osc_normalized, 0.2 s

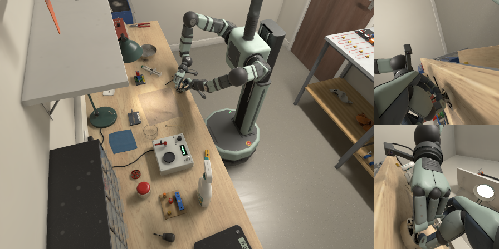R 510 28 47, 52 48 -71, 38 61 70, 42, tips 16 2 102, 13 76 106, 5 37 63, -8 34 56. L 478 24 23, 74 -26 -62, 34 94 1, 0, tips 15 -32 91, 16 -44 92, 5 -37 55, -9 -35 48. Base. Camera 832 1123 1115, -21 -58 -79, -95 32 2

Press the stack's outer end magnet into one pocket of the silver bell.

[0.000, 0.000, 0.000, 0.000, 0.000, 0.000, -0.28, 0.000, 0.000, 0.000, 0.000, 0.000, 0.000, 0.000, 0.000, 0.000, 0.000, 0.000, 0.000, 0.003, -0.002, 0.003, 0.000, 0.000, 0.000, 0.99, 0.000, 0.000, 0.000, 0.000, 0.000, 0.000, 0.000, 0.000, 0.000, 0.000, 0.000, 0.000, 0.000, 0.000, 0.000]
